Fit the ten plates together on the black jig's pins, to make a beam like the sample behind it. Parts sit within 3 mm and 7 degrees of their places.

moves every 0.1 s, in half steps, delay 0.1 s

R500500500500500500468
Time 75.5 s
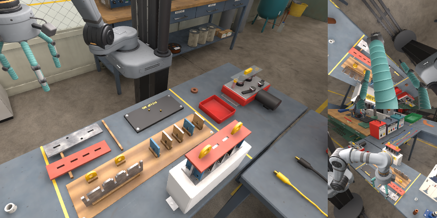C544 R409588368500600499439500579128e426520425

R503514496
R511536491500498502500
R520564481498498502500
R527584474496498502500
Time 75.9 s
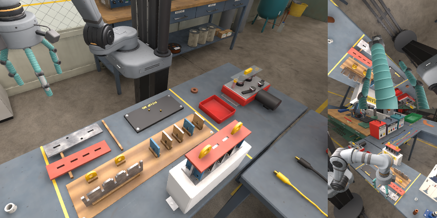C544 R411594367499600500438500578112e427521424

R531594474497496504500
R533600472497496504500
R533598472496496502500
R531598472496496502500
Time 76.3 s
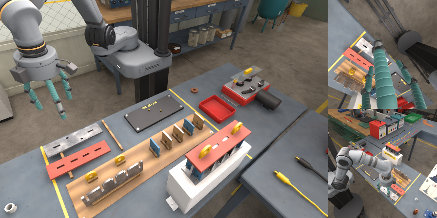C544 R418618360496600498436499577096e430523416

R527588474496498502500
R524576479496498502500
R516554486496498502500
R509530491
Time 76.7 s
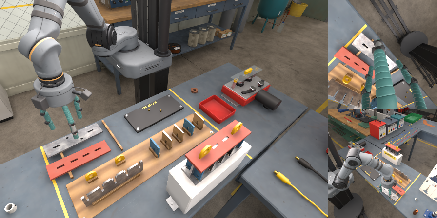C544 R423633356494600496435499576096e432527408

R503514496498498500500
hold
hold
hold
hold
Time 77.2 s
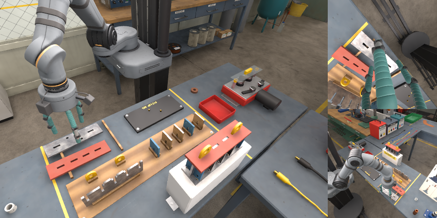C544 R424636355494600495434500575096e433528406

R500510498
R499520494498500500500
R499524492
R499524494
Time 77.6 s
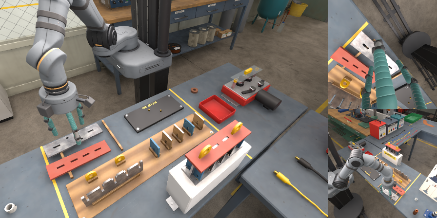C544 R424639354494600495434500575096e433530404

R500518498
R500510500
R500504500
hold
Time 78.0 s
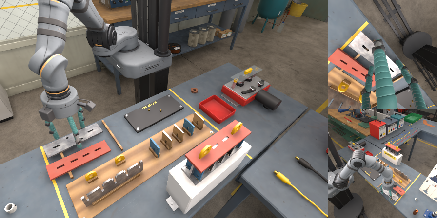C544 R424642353494600495434500575096e432531403

hold
R500500500500500500469
hold
hold
hold
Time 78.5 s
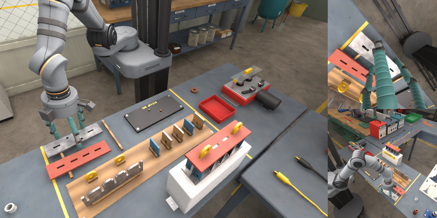C544 R424642353494600494434500575088e432531403

hold
hold
hold
hold
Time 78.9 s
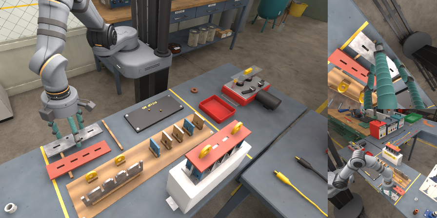C544 R424642353494600495434500575079e432531403

hold
hold
R502486502
R508472503
R526462513
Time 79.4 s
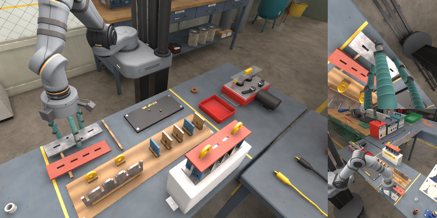C544 R424642354494600495434500575079e433531403

R548464526500500500500
R569472538502500498500
R582482546502502498500
R589490551502502498500
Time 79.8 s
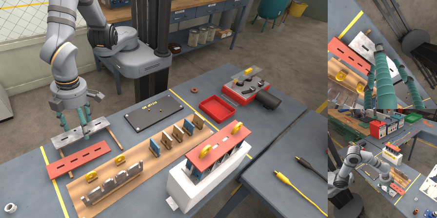C544 R433635359495600495434500575079e438526409

R593492553504502498500
R591494551504502498500
R591494549503502496500
R591494551
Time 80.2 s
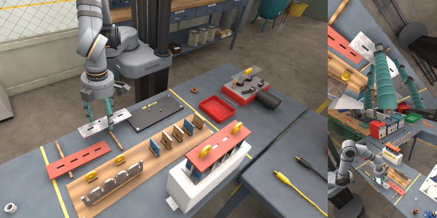C544 R453634370495600496436500577079e449522416

R591494551502502498500
R591496551502502498500
R591496551503502496500
R589498551503502496500
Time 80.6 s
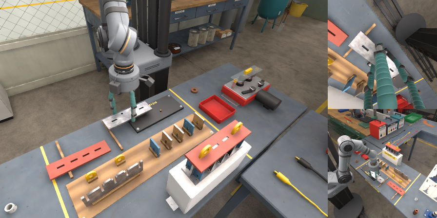C544 R476634382497600498437500578079e461519423

R587502550
R574506541502502498500
R556506531
R535506520
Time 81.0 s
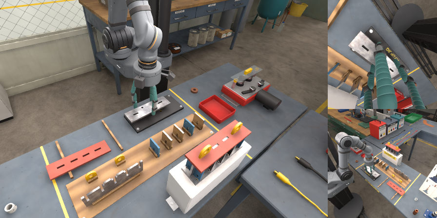C544 R492635392499600499438499578079e468519425

R517506510
R507502505
R502498502500500498500
hold
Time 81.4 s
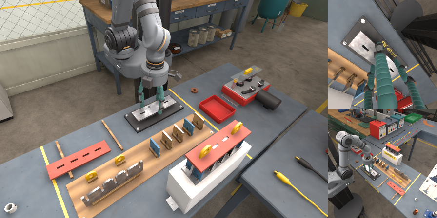C544 R497637394499600500438499579079e472520425

hold
hold
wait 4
R500498500
R500502502
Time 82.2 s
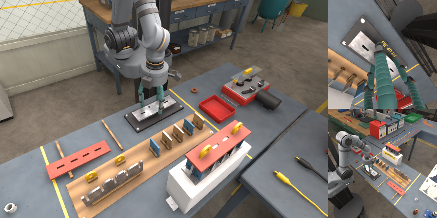C544 R497637394500600500438500579079e472519425

R500506502
R500506502
R500506500
R500508500
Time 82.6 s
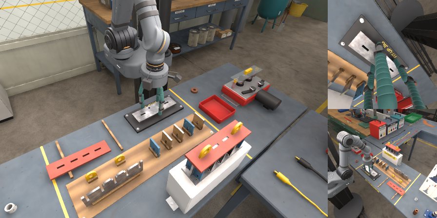C544 R497639395500600500438500579079e473520424

R500508500
R500506500
R500502500
hold
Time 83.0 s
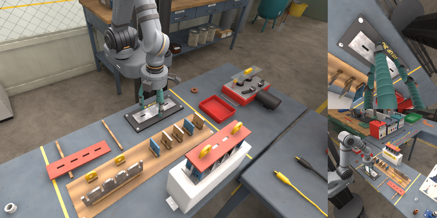C544 R497641395500600500438500579079e474521423

R500500500
hold
R500496500500500500500
hold
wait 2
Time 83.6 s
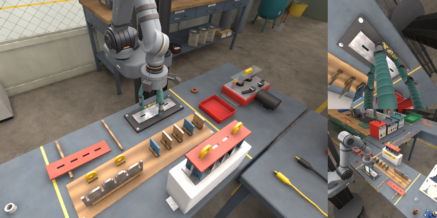C544 R497641395500600500438500579078e474521423

hold
R500500500500500500511
hold
hold
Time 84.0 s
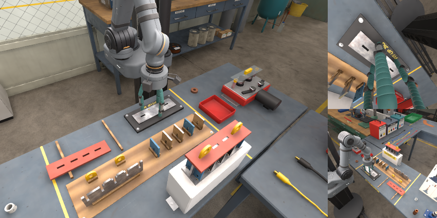C544 R497641395500600500438500579087e474521423

hold
R500494500
R500482502
R500464502500500500460
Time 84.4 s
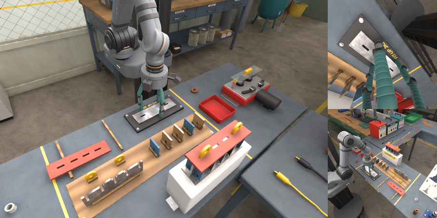C544 R497640395500600500438500579090e474521423

R500444500500500500460
R500442500500500500460
R500456500502500500460
R500474500502500502460
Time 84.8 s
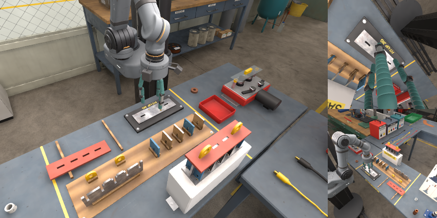C544 R497629395501600499438501579071e468518430

R500490498500500502463
R502498500500500500500
hold
hold
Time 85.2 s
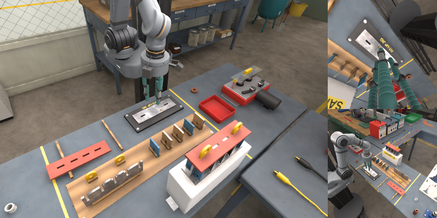C544 R497627395500600500438500579035e467517431

hold
B504500500
B514500500
B528500500
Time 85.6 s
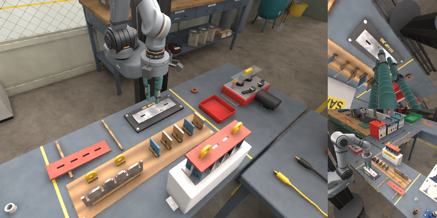C544 R496627394500600500438500579029e465517430

B542500500
B552500500
B558500500
B558500500
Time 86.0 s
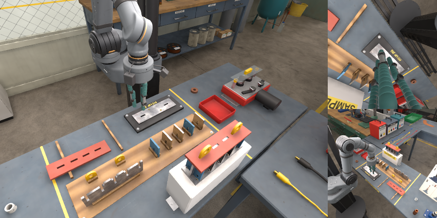C544 R481627382500600500438500579029e454517421

B554500500
R500500500 B545500500
R502500502 B534500500
B519500500
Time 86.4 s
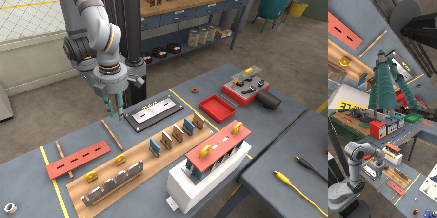C544 R463627368500600500438500579029e435517406

hold
hold
hold
hold
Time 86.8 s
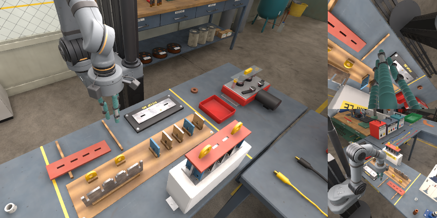C544 R461627367500600500438500579029e431517403

hold
hold
hold
R503498477
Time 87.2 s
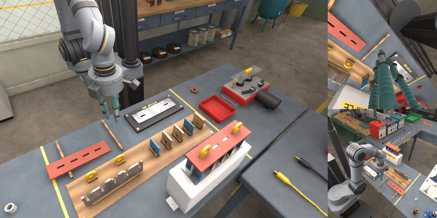C544 R461627367500600500438500579029e431517403

R508494451
R513492426
R517490409
R518490403
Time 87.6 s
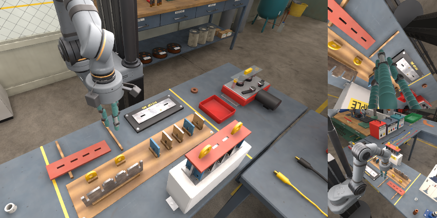C544 R463625355500600501438500579029e434519397

R518488399
R520488399
R520488399
R518488399
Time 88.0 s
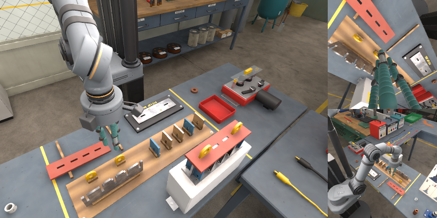C544 R467623333500600501438499579029e440527382

R518490401
R516494417
R514498434
R511500456
